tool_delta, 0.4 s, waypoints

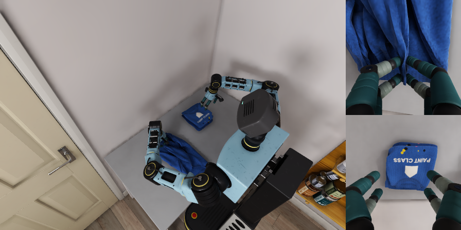R 235 966 920, -8 99 8, -72 -1 -69, 80, tips 18 -48 131, 19 48 131, -19 47 131, -19 -48 131. L -95 1106 687, 10 99 9, -72 13 -68, 1, tips 18 11 129, 19 -6 128, -19 -8 129, -19 8 129. Base. Camera 1146, -1 76 65, 100 2 0

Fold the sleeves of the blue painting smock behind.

R500499500500500500501t500500500i500500500m500500500r500500500 L500503506497501499499t500490496i500514493m500515493r500485493 B499500500
